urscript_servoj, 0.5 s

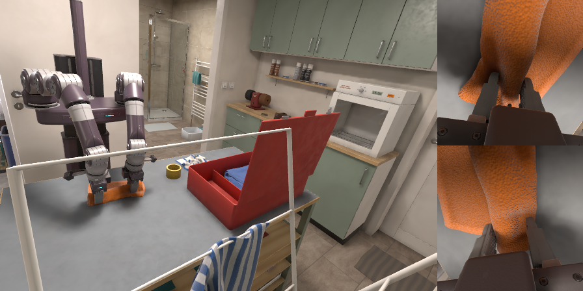R joints -14 83 -11 73 6 54 -80, 484 -69 868, -32 1 -95, 95 0 -32, 43. L joints -14 78 -6 76 5 48 -80, 481 71 868, -27 -1 -96, -96 0 27, 32. Torso joints 820. Base. Camera 1333 -204 1462, -70 61 -38, 61 78 13
servoj([-0.2359, 1.4454, -0.1983, 1.2695, 0.0975, 0.9368, -1.4007]) # right
rq_move(137) # right
servoj([-0.2393, 1.3617, -0.1132, 1.3216, 0.0944, 0.8349, -1.3992]) # left
rq_move(168) # left
set_torso([0.820])
set_base([0.000, 0.000, 0.0000])

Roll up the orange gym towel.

servoj([-0.2370, 1.4444, -0.1879, 1.2855, 0.1021, 0.9422, -1.4037]) # right
rq_move(173) # right
servoj([-0.2336, 1.4008, -0.1237, 1.2672, 0.1054, 0.9261, -1.4120]) # left
rq_move(188) # left
